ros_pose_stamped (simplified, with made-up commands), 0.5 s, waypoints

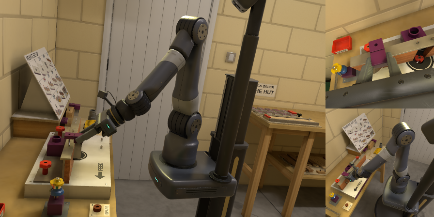R 476 114 160, 78 -9 -62, -12 -99 0, 31. Base. Camera 540 1042 542, -33 -91 -26, -94 30 15
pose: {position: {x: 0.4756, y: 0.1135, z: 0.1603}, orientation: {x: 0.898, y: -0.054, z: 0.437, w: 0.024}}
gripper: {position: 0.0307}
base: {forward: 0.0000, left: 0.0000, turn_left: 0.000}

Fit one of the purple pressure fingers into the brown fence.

pose: {position: {x: 0.4731, y: 0.1136, z: 0.1438}, orientation: {x: 0.897, y: -0.054, z: 0.437, w: 0.024}}
gripper: {position: 0.0004}
